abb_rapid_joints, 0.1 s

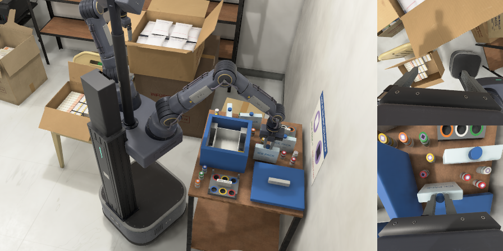R joints 30 33 -29 80 4 54 -85, 369 -589 109, 0 0 -100, 51 -86 0, 21. L joints 28 -2 -4 98 -18 74 -29, 311 455 292, 0 0 -100, 0 -100 0, 110. Torso joints 511. Base. Camera -754 -1111 1436, 51 48 -72, 71 -71 2
T_ROB_R: MoveAbsJ [29.8,33.0,-28.8,80.4,4.2,53.8,-85.1], vmax, fine, tool0;
T_ROB_R: g_MoveTo 21.1;
T_ROB_L: MoveAbsJ [28.4,-2.5,-3.8,98.3,-17.7,73.9,-28.8], vmax, fine, tool0;
T_ROB_L: g_MoveTo 110.0;
Set_torso [511.5];
Set_base [0.0,0.0,0.0];

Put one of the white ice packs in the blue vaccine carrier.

T_ROB_R: MoveAbsJ [29.1,31.7,-29.1,80.3,3.5,55.2,-84.6], vmax, fine, tool0;
T_ROB_R: g_MoveTo 11.0;
T_ROB_L: MoveAbsJ [28.5,-2.5,-3.9,98.4,-17.7,73.9,-28.9], vmax, fine, tool0;
Set_base [0.1,0.1,0.0];
